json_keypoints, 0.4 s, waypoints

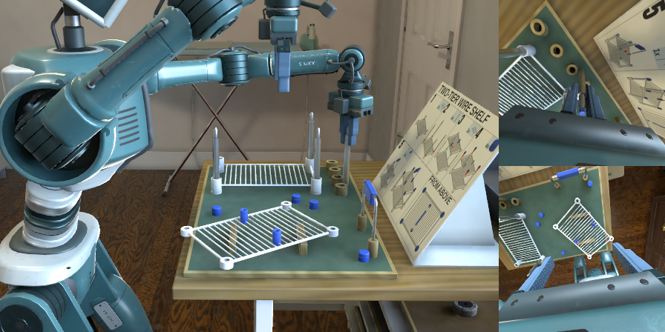R 417 16 363, 0 0 -100, 0 -100 0, 110. L 613 339 147, 1 0 -100, 64 -77 0, 15. Base. Camera 344 -1112 573, 1 95 -32, 100 -1 0
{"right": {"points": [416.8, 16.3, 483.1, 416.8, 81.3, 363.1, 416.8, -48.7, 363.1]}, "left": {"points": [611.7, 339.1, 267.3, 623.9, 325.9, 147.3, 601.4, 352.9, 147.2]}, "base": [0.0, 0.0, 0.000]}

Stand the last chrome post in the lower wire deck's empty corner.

{"right": {"points": [416.5, 16.0, 483.3, 416.5, 81.1, 363.3, 416.5, -48.9, 363.2]}, "left": {"points": [561.1, 359.2, 310.8, 568.7, 351.7, 190.8, 555.7, 367.3, 190.8]}}
